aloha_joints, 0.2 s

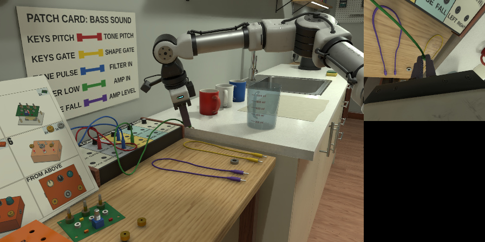R joints 56 113 -99 89 100 -96 -9, 765 -177 77, -9 -32 -94, 63 -75 19, 8. Torso joints 618. Base. Camera 339 546 342, 50 -81 -30, -85 -52 0
[0.973, 1.966, -1.723, 1.549, 1.739, -1.677, -0.150, 0.08, 0.618, 0.000, 0.000, 0.000]

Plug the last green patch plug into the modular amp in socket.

[1.033, 1.906, -1.594, 1.497, 1.684, -1.585, -0.062, 0.00, 0.616, 0.000, 0.000, 0.000]
